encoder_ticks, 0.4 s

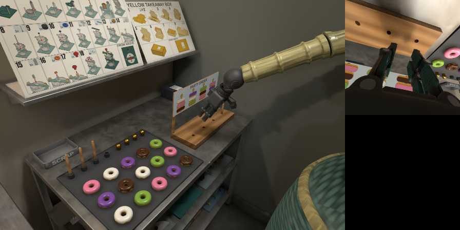R joints 144 39 34 117 -78 -39 41, 741 -178 145, 43 18 -89, -37 93 0, 36. Torso joints 455. Base. Camera 30 417 647, 75 -44 -49, -48 -87 4
3690,2489,2438,3382,1163,1603,2517,36,455,0,0,2048

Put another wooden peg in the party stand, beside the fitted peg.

3696,2385,2476,3429,1134,1631,2676,36,455,0,0,2048
